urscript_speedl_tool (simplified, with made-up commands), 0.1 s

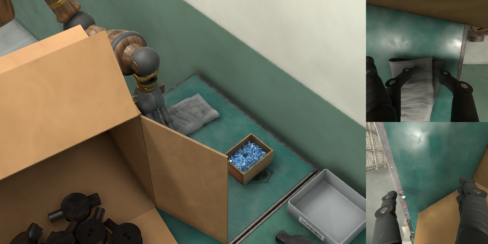R -650 1346 514, 0 100 0, 75 0 66, 126, tips 0 -75 145, 23 74 147, 0 74 147, -23 74 147. L -174 1388 1086, -5 99 -13, -59 7 80, 29, tips 0 24 145, 23 -102 129, 0 -23 147, -23 -102 129. Camera 2166, -4 79 62, 100 6 0

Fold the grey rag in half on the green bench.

right: speedl(in_tool([0.000, 0.000, 0.000, 0.00, 0.00, 0.00]), a=5)
right: rq_move(0)
right: set_thumb([0.000, 0.000, 0.000])
right: set_index([0.000, 0.000, 0.000])
right: set_middle([0.000, 0.000, 0.000])
right: set_ring([0.000, 0.000, 0.000])
left: speedl(in_tool([-0.006, -0.010, 0.017, 0.00, 0.00, 0.00]), a=5)
left: rq_move(217)
left: set_thumb([0.000, -0.010, -0.010])
left: set_index([0.000, 0.002, 0.010])
left: set_middle([0.000, 0.060, -0.020])
left: set_ring([0.000, 0.011, 0.011])
